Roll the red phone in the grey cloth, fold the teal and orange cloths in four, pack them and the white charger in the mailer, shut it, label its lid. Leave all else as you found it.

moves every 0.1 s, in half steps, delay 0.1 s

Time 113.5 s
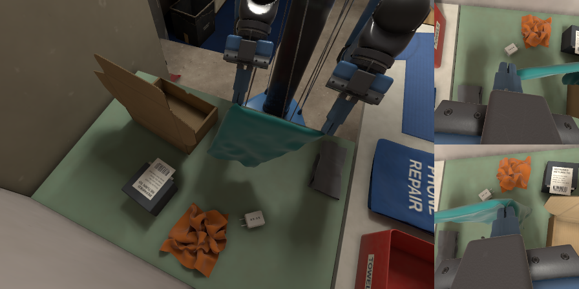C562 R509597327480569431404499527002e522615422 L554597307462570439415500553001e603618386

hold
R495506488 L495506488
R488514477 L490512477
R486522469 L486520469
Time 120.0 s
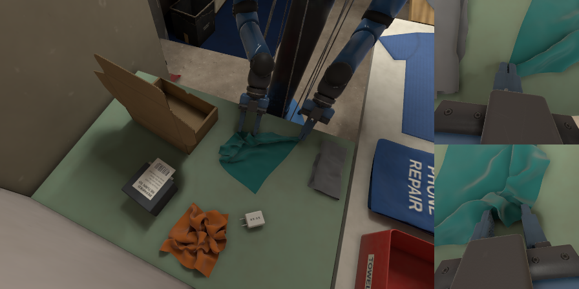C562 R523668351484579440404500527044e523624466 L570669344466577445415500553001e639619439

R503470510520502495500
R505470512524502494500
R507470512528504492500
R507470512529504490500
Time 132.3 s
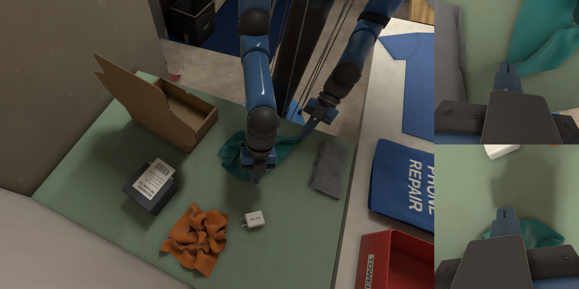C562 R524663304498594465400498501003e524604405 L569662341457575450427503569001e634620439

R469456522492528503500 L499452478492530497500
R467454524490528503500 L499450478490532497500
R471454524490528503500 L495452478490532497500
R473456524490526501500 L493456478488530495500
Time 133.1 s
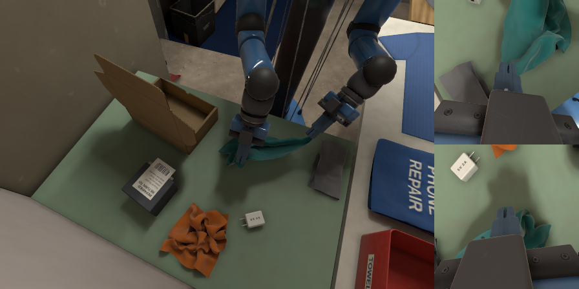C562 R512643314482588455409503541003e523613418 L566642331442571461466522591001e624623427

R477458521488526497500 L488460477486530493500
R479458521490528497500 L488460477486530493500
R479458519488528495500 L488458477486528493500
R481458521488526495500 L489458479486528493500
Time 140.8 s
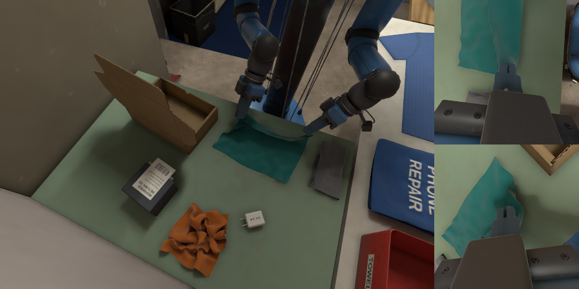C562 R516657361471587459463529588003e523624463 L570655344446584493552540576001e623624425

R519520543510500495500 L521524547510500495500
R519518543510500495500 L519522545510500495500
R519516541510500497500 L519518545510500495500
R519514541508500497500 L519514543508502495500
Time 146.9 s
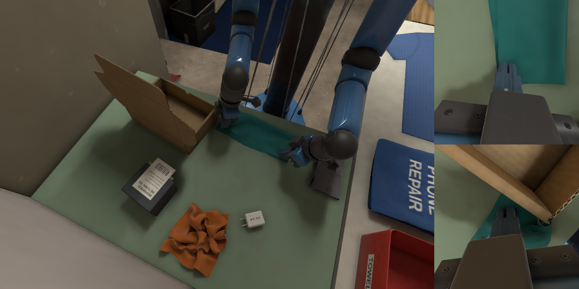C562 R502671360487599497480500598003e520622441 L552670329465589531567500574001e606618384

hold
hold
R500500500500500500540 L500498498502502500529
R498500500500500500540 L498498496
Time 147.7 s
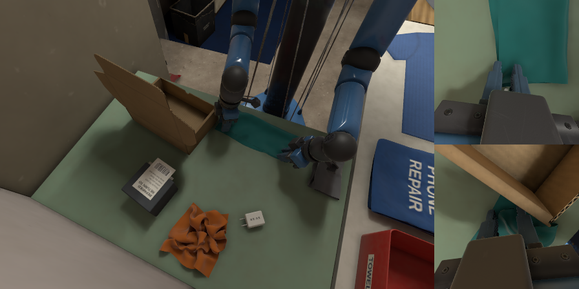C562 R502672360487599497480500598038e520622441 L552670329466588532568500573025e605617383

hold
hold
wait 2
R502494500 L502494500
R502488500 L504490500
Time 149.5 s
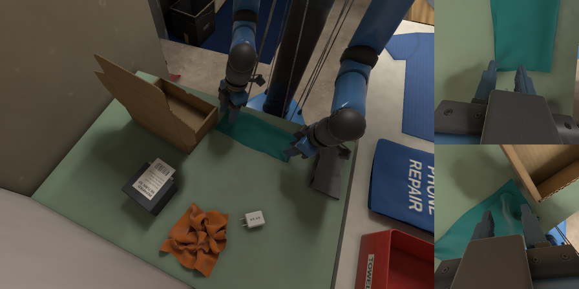C562 R505656362484598489442500582044e522623445 L556659329475595520562500578030e606619388

R512476507496470502500 L508484507495496492500
R513476509498470504500 L508484507494496492500
R513476509498470504500 L509486509494496492500
R513478511498470504500 L511488509496496494500
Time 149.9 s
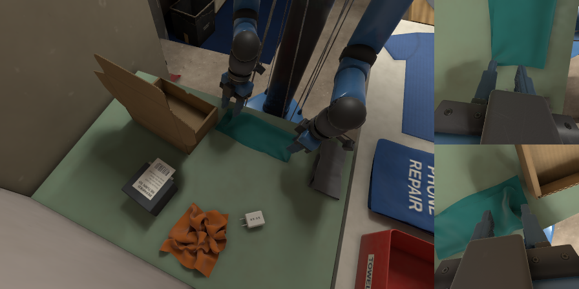C562 R508651364485597483425500566044e522623448 L558656331480597515560500580030e607620390

R511482509500476502500 L508490507496496494500
R506486506500484502500 L504492506
L502496502
hold
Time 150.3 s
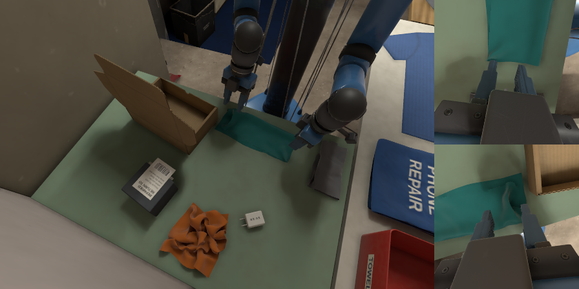C562 R509648365486597480417499555044e523623449 L559654332483598513559500581030e607620391

R500500500
hold
L500500502500498500509
R500498502498498500500 L500502502500492498500
R498496504 L498504502500484498500
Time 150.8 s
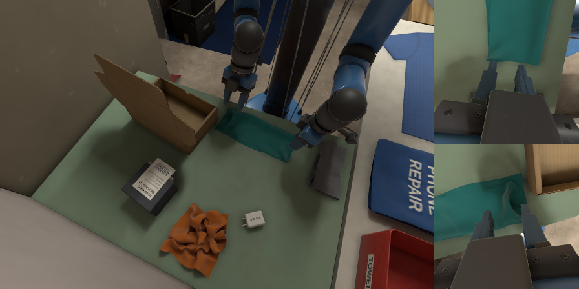C562 R509648365486597480417499555044e523623450 L559654332483598512557500582030e607620392

R496494506498498500500 L498506504500474496500
R495494508498496500500 L498508506500468496500
R493494508498496500500 L498508504500466496500
R491494509498496502500 L498508504500466496500
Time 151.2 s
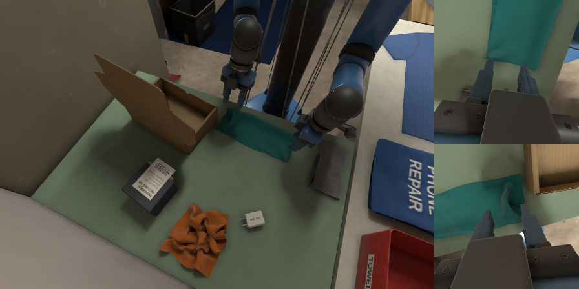C562 R508647366486597478415500553044e523624452 L559656333483598509540498592039e608621394

R491492509498496502500 L498510504500466496500
R491492511498496500500 L498510504500466496500
R489494513498496500500 L498508504500466496500
R489494513498496502500 L498508504500466496500
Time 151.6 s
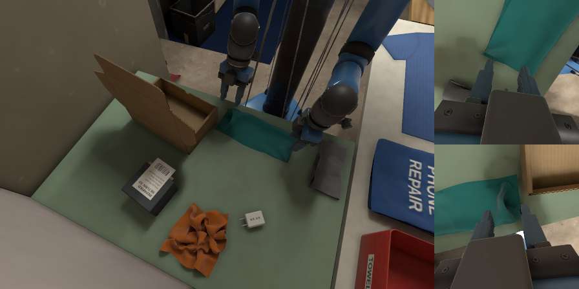C562 R506645369487596476414500551044e523624454 L558658334485599505514498599039e609622397

R489494513498496502500 L498510504502466496500
R487494511498496502500 L498510504502466496500
R485494513498496500500 L498510502500466496500
R485496515498496500500 L500510502500466496500
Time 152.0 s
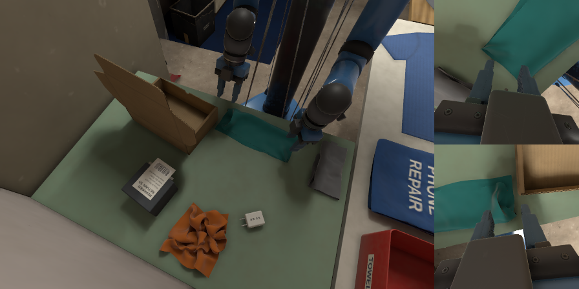C562 R503644371486596474412500548044e523624457 L558660335487599501488497599039e609622398

R485494515496496502500 L500508502500466496500
R487494513496496502500 L498508504500466496500
R485496515498496500500 L498508504500466496500
R483496515498496500500 L500510502500466496500
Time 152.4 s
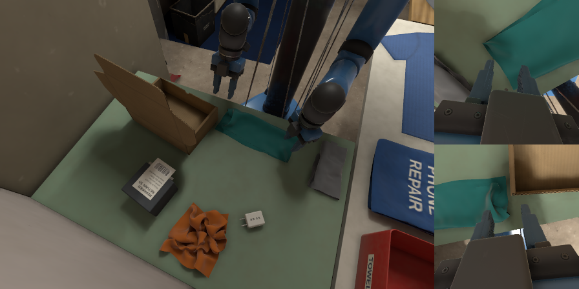C562 R501643374486595472411500545044e523624460 L558662335490599499465498594039e609622399

R483496515498496502500 L500510500502466496500
R483496515498496502500 L500510500502466496500
R483496517498496502500 L498508502500466496500
R483496517498496502500 L498510502500468496500
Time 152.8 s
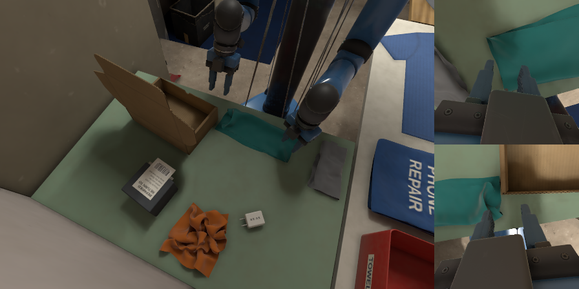C562 R496642378486594470409501542044e524624464 L558665335494600497439499579039e609622400

R483494517498496500500 L500510502500472496500
R483496517498494500500 L500508500500476498500
R481498517496492502500 L498508500502482498500
R479496517494492502500 L498510502502488498500
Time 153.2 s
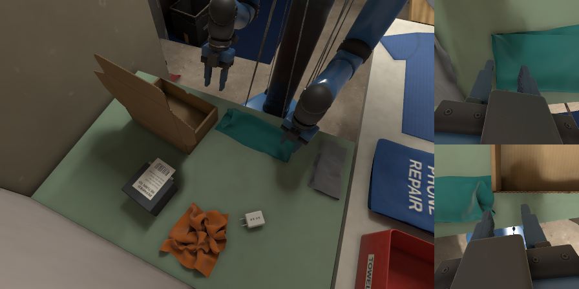C562 R493641382487594468408501538044e525624467 L558667336497600496424501565039e608622399

R477496519496492502500 L498510502502490498500
R475498522496490502500 L500510502502490500500
R473496522496490502500 L500510500502492500500
R473496524496492502500 L500510500504492498500
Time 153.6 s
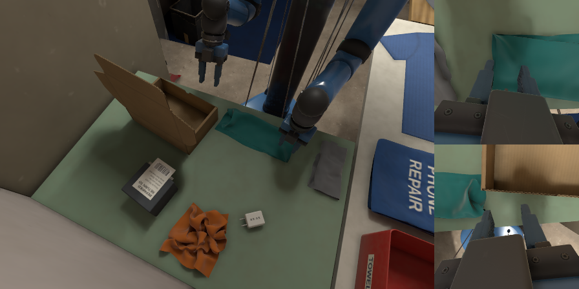C562 R487641386488592463405501531044e528624470 L557669336498600497419500559039e608622399

R473498524496492502500 L498510500504490498500
R473498524496492500500 L498510502502490498500
R479498519496492500500 L498508500
R485498513 L500504500500496500500
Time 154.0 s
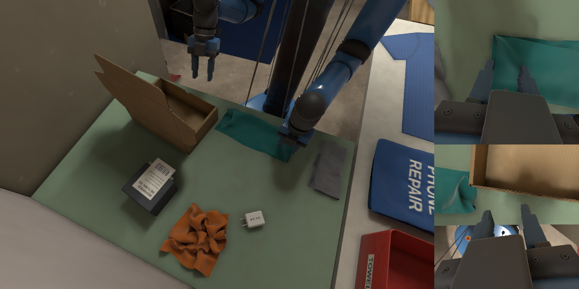C562 R481640391490591460403501525044e530624471 L557671336500600500416501554039e607622398

R492498506498498502500
hold
L500500500
hold
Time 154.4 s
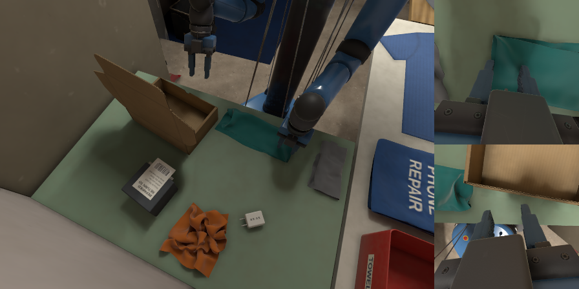C562 R480640392490590458403500524044e531624471 L557672336500600500415500552039e607622398

hold
L500502500
R500500500 L500504498502500502500
L502504498
L502506500502500502500
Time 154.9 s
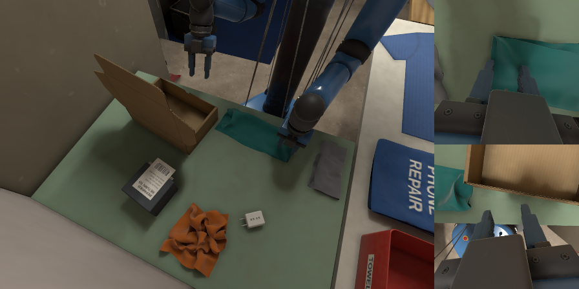C562 R480640392490590458403500524044e531624471 L557673336499600500415499552039e607622398

L502508500502500502500
L500506500502500502500
L500504500
L502502500500500502500
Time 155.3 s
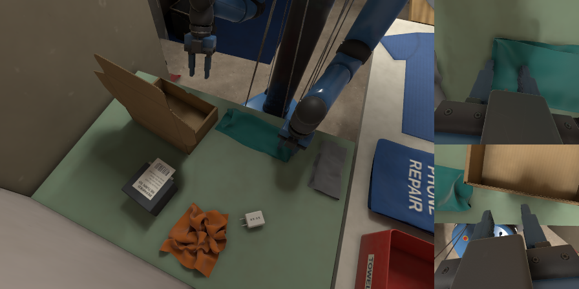C562 R480640392490590458403500524044e531624471 L557674336498600502415497552039e607622398

L502502500
hold
L500500500
hold
hold
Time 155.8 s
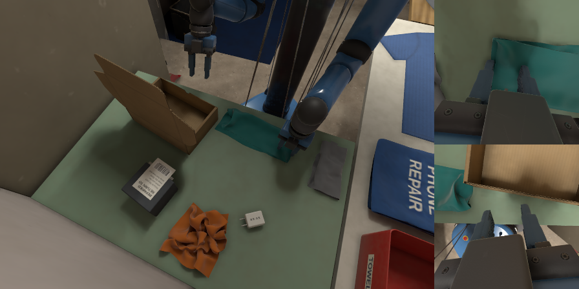C562 R480640392490590458403500524044e531624471 L557674336497600502415497552039e607622398

L500502500
L500504500
L500506500
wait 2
L500506500502500500490
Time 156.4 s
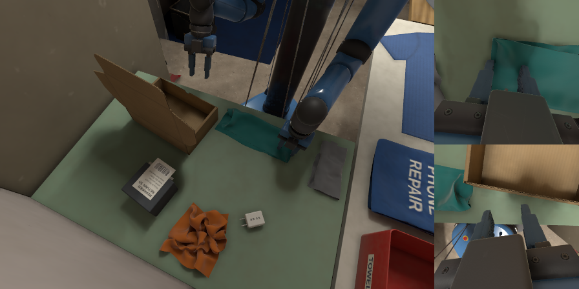C562 R480640392490590458403500524044e531624471 L557674336498600502415497552039e607622398

L498508502502500500490
L496508502500500502490
L494506504
L492506505
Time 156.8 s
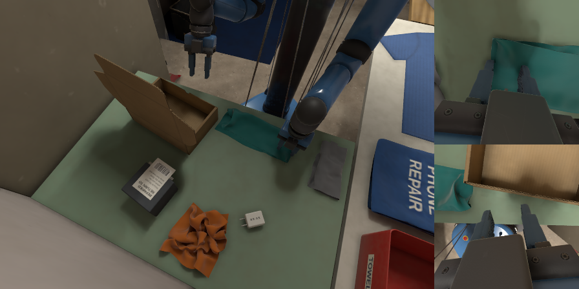C562 R480640392490590458403500524044e531624471 L557674336498600501415497552031e607622398

L492506505502500500490
L492506506502500500490
L492506506502500500490
L494506504
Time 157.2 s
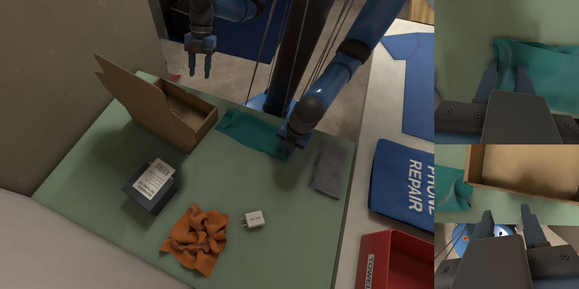C562 R480640392490590458403500524044e531624471 L555674337498600502415497552029e606622398

L494506504500502502490
L494506504500502502490
L496506504502500500490
L498506502502500500493
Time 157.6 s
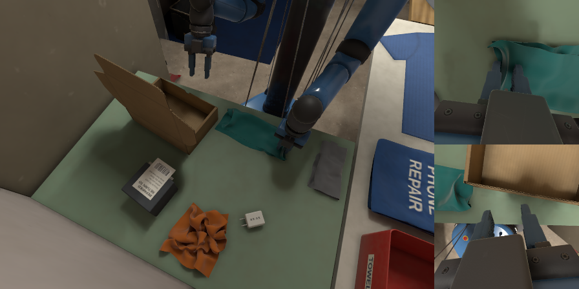C562 R480640392490590458403500524044e531624471 L554674337497600502415497553010e606622398

L498506502500500500495
hold
L500506502
hold
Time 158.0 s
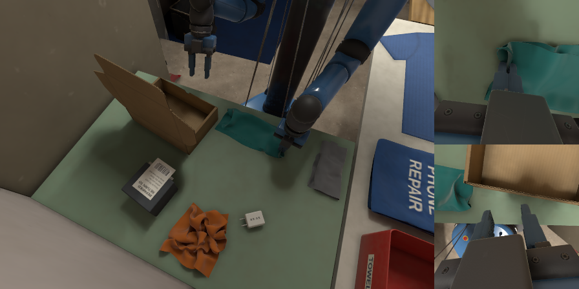C562 R480640392490590458403500524044e531624471 L554674337497600501415497553003e606622398

hold
L500498500
L498496502
L498492502
L498486502500500498500
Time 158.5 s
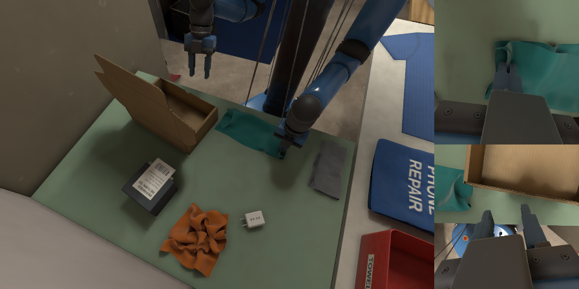C562 R480640392490590458403500524044e531624471 L554674338498600502415497553003e606622398

L496482502
L496482502498500498500
L498482502
L498484502500500498500
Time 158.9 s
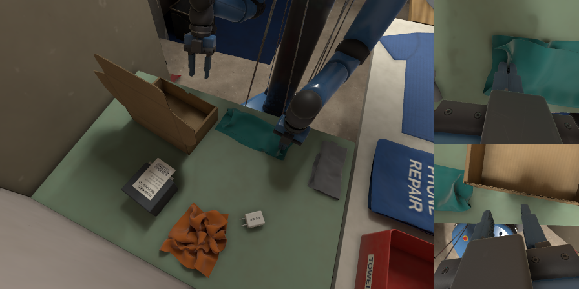C562 R480640392490590458403500524044e531624471 L553670338499600501415499553003e606622398

L498486500
L498490500
hold
hold
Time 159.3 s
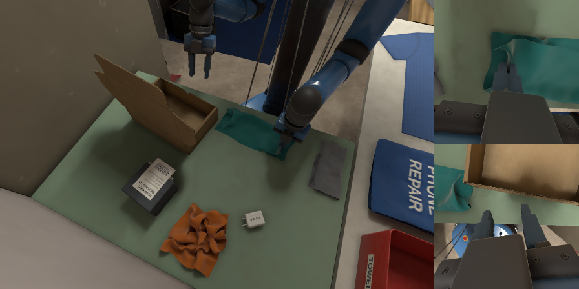C562 R480640392490590458403500524044e531624471 L553668338499600501415499553003e605621397

hold
L502504500
L504506498
L504510498498500498500
L506512498
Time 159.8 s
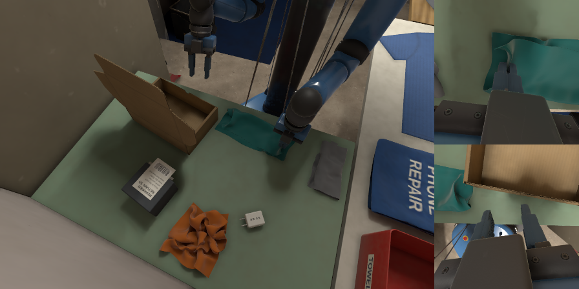C562 R480640392490590458403500524044e531624471 L554669338500600500415500553003e605621398

L506512498
L506512496
L504510498
L502506500
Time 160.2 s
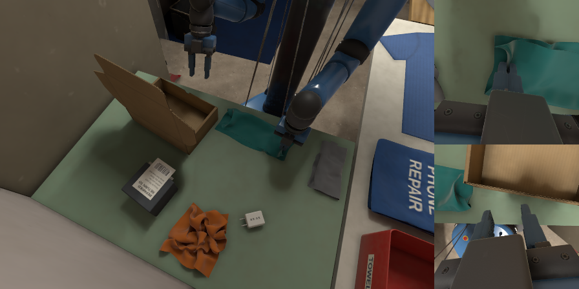C562 R480640392490590458403500524044e531624471 L555672337500600500415500553003e606622398

hold
L500500500
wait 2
L502500498500500500540
L504500496500500500540
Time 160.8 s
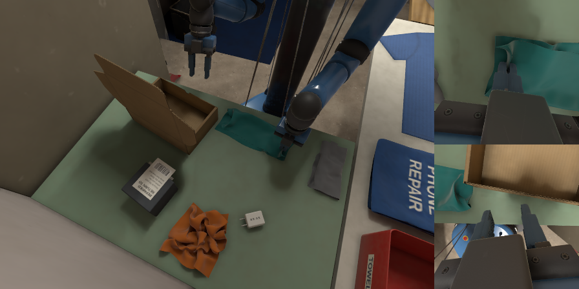C562 R480640392490590458403500524044e531624471 L555672337500600500415500553003e606622398

L506498496500500500540
L508498495500500500540
L508500495500500500537
L506500498
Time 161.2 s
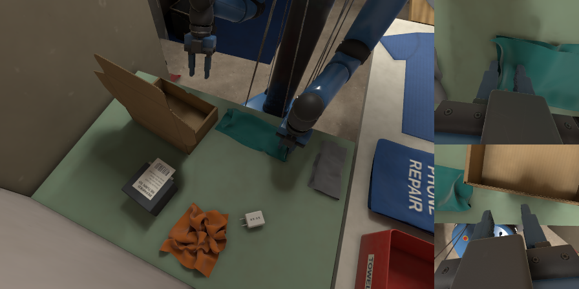C562 R480640392490590458403500524044e531624471 L556672336500600500415500553042e606622398

L504498498
L504498498
L502496500
L502494500
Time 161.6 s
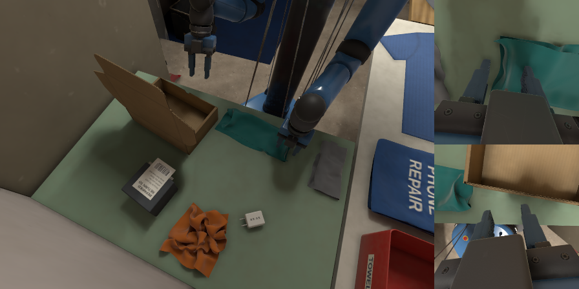C562 R480640392490590458403500524044e531624471 L557672336500600500415500553050e607622398

L502492500
L502490500
L500490500
L500494500
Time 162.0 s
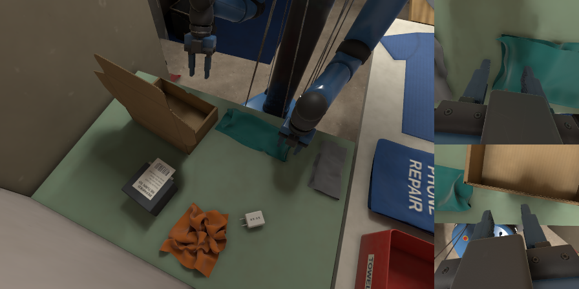C562 R480640392490590458403500524044e531624471 L557670336500600500415500553050e607622398

L500496500
hold
hold
hold
L492500506
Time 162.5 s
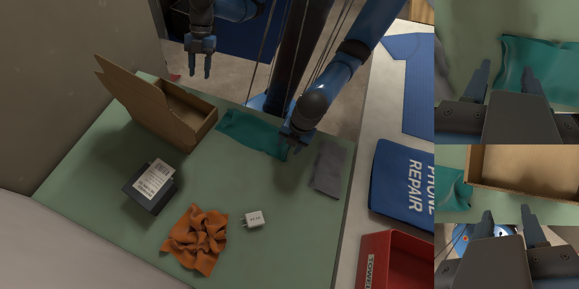C562 R480640392490590458403500524044e531624471 L557669336500600500415500553050e606622398

L483500513
L477500516
L475500518
L479500515
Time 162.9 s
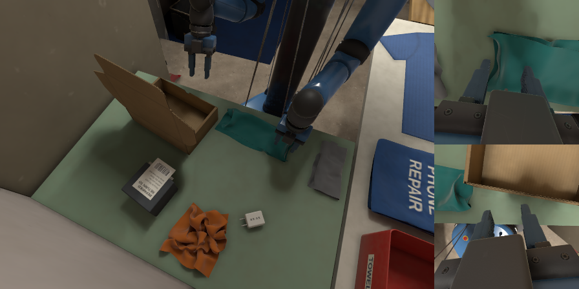C562 R480640392490590458403500524044e531624471 L554669338500600500415500553050e606622398

L487500511498500502500
L494504504
L502506500
L506510498
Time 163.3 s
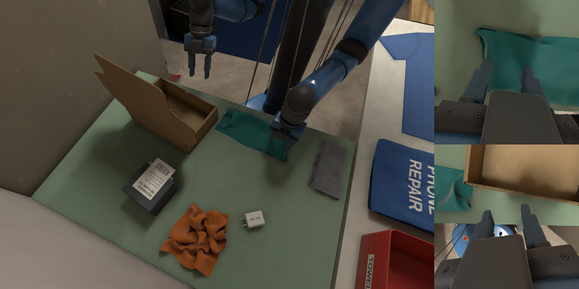C562 R480640392490590458403500524044e531624471 L551670340500600499415500553050e605622399

L506512498
L504512498
L502512500
L502510500
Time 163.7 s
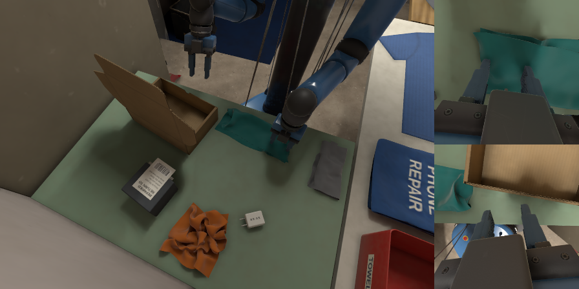C562 R480640392490590458403500524044e531624471 L552672340500600499415500552050e606622399

L502508500
L502506500
L500504500
hold
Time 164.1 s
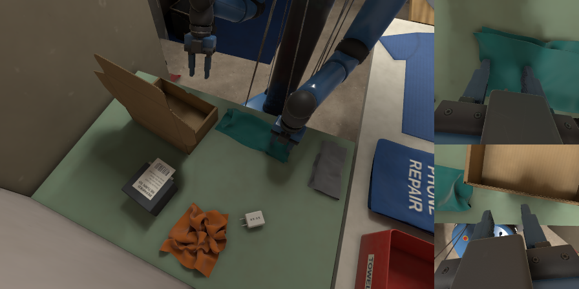C562 R480640392490590458403500524044e531624471 L552674340500600499415500553050e606622399

hold
L500502500
L500504500
L500506500
hold
L500506500
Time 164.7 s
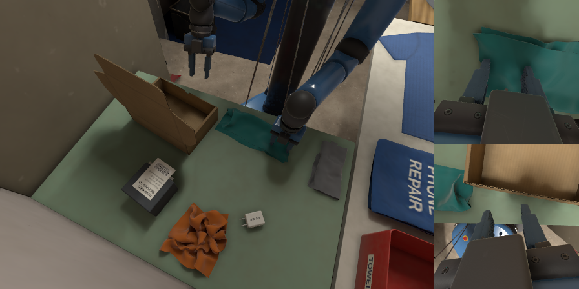C562 R480640392490590458403500524044e531624471 L552674340500600499415500552050e606622399

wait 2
L500506500502500500490
L500508500502500500490
L500508500500500502490
hold
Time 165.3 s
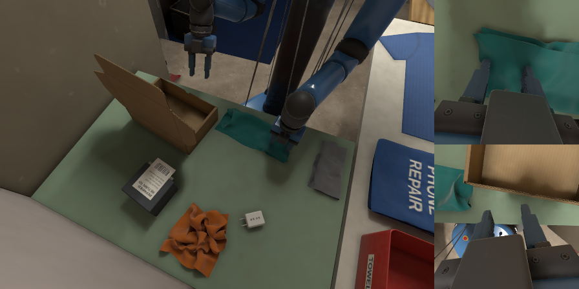C562 R480640392490590458403500524044e531624471 L552674340500600499415501552050e606622399

L500506500502500502490
L500508502
hold
hold
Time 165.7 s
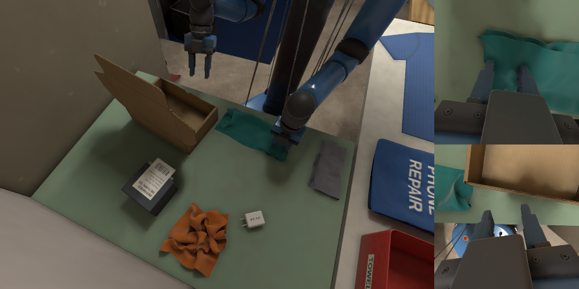C562 R480640392490590458403500524044e531624471 L552674339500600499415500552036e606622399

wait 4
L500508502500500500490
L500510502500500500490
L500508502502500502490
hold
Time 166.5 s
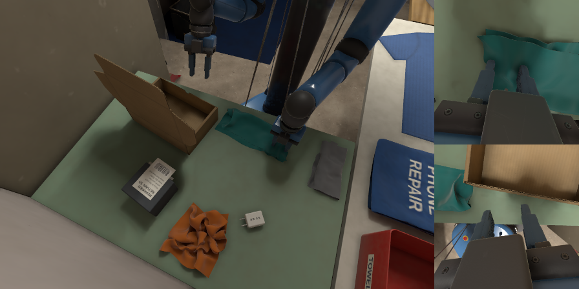C562 R480640392490590458403500524044e531624471 L552674339501600499415501552036e606622399

L500508502502500502490
hold
hold
hold
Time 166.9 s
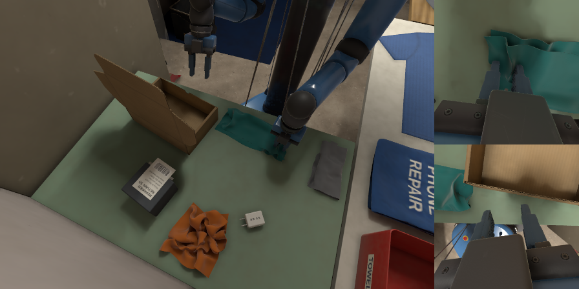C562 R480640392490590458403500524044e531624471 L553674339500600499415500552023e606622399

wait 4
L498508502502500500490
hold
hold
hold
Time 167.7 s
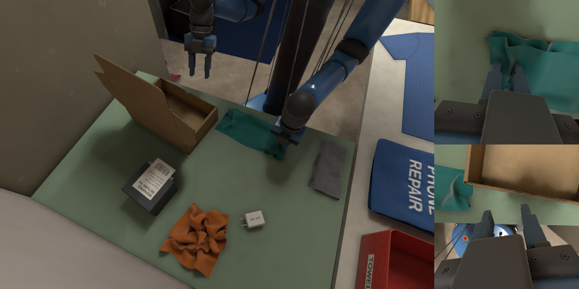C562 R480640392490590458403500524044e531624471 L552674340500600499415501552013e606622399

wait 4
L500506502500500502493
L500508502500500502493
L500508500500500500493
hold
